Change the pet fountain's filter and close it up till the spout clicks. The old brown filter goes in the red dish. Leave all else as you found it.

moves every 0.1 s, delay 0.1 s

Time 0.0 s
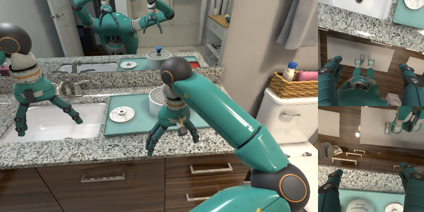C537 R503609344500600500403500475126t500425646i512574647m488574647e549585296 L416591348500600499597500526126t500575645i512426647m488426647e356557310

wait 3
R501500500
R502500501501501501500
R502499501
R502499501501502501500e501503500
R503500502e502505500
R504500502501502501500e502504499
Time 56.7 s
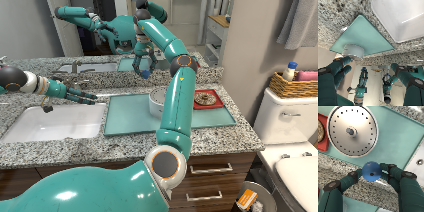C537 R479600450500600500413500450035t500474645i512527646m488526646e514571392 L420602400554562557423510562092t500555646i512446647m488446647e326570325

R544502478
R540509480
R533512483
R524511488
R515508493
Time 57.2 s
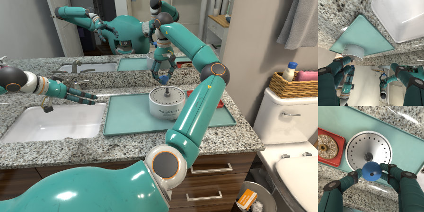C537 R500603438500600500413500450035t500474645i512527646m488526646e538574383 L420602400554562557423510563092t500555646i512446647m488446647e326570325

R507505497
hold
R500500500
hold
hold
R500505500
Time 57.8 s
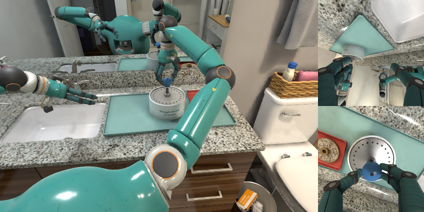C537 R503605437500600500413500450035t500474645i512527646m488526646e543575381 L420602400554562557422510562092t500555646i512446647m488446647e326570325

R500511499
R500514499
R500513500
R500512500
R500511500
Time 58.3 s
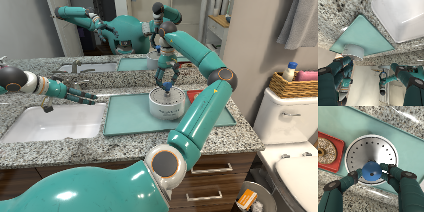C537 R503611437500600500413500450035t500474645i512527646m488526646e544577381 L420602400554562557423510562092t500555646i512446647m488446647e326570325

R500511500
R500514500
R500518500
R501521500
R501521500
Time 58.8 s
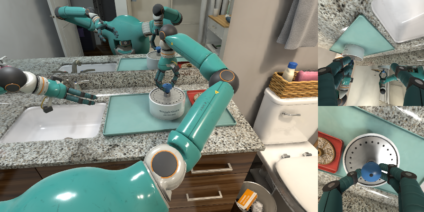C537 R503612437499600502413500450035t500473644i512525645m488525646e546578380 L420601399554562557423510562092t500555646i512446647m488446647e326570325

hold
hold
R501513501
R501506501
R501501501
R501496500
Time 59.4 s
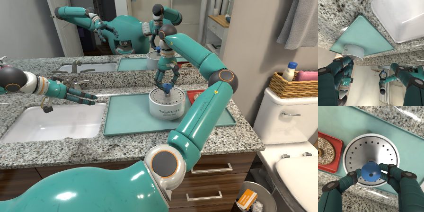C537 R502612437499600500413500450035t500473644i512525645m488525646e545578380 L420602400554562557423510562092t500555646i512446647m488446647e326570325

R501496500
hold
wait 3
Rt500521493i500484495m500483495
R500498500t500499500i500499500m500499500
Rt500499500i500501500m500501500
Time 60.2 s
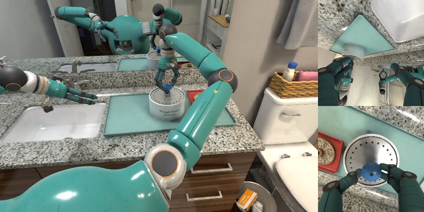C537 R503612437499600499413499450036t500473644i512526646m488526646e545578381 L420602400554562557423510562092t500555646i512446647m488446647e326570325

Rt500498500i500502500m500502500
Rt500497500i500503500m500503500
R500498500t500492500i500508500m500508500e499496498
R500491499501500500500t500483501i500517500m500517500
R500483497503500500500t500481501i500520500m500520500
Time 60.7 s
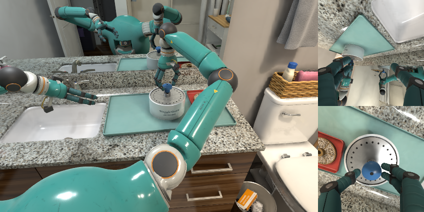C537 R503610437500600500413500450050t500466645i512533647m488533647e545577380 L420602400554562557423510562092t500555646i512446647m488446647e326570325

R497476490506500500500i500514500
R494474480507500500500
R490478468508500500500 L500500500
R488487460508500500500m500501500
R487493456508500500500i500501500
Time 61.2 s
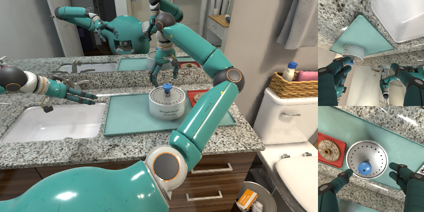C537 R499599426500599513413507451084t500449646i512550647m488550647e548575376 L420602400554562557423510562092t500555646i512446647m488446647e326570325

R487496456507500500500
R488497461507500500500
R490498467507500500500
R493500476505500500500
R496500485503500501500
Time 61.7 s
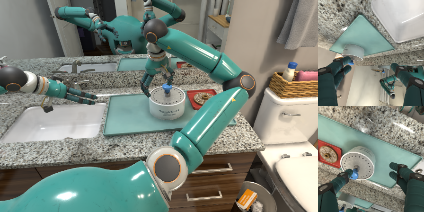C537 R492597406501596528413515452084t500449646i512550647m488551647e554575370 L420602400554562557423510563092t500555646i512446647m488446647e326570325

R498500494
R499501498500500500500
hold
hold
hold
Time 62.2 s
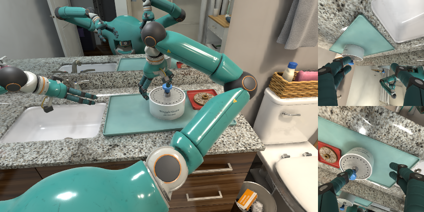C537 R491597403501596529413515453084t500449646i512550647m488551647e554575369 L420602400554562557423510562092t500555646i512446647m488446647e326570325

hold
hold
hold
hold
hold
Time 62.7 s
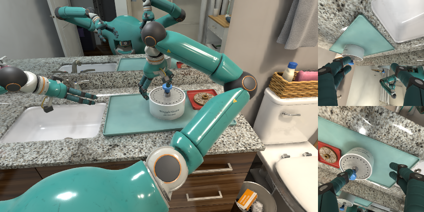C537 R491597403501596529413515453084t500449646i512550647m488551647e554575369 L420602400554562557423510562092t500555646i512446647m488446647e326570325

hold
hold
hold
hold
hold
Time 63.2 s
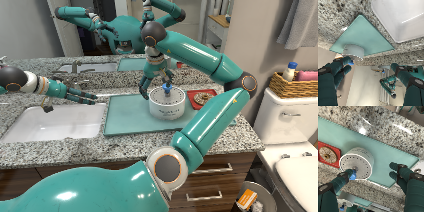C537 R491597403501596529413515453084t500449646i512550647m488551647e554575369 L420602400554562557423510562092t500555646i512446647m488446647e326570325

done
